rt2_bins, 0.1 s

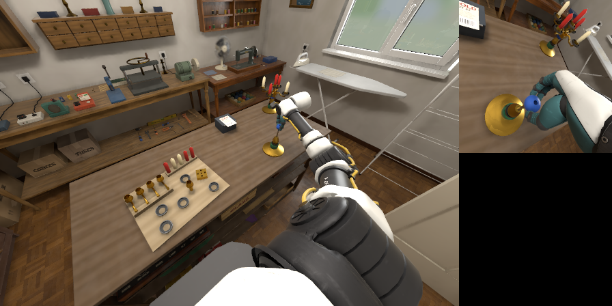R 440 -704 183, -1 2 -100, 76 -64 -2, 27, tips 15 26 124, 23 69 125, 6 67 125, -10 43 56, -22 42 51. Base. Head -37 46. Camera 55 -56 696, 55 -42 -72, -61 -79 0

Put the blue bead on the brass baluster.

0 128 128 126 128 128 128 224 128 128 128 128 128 128 128 128 128 128 128 128 128 128 128 128 128 128 128 128
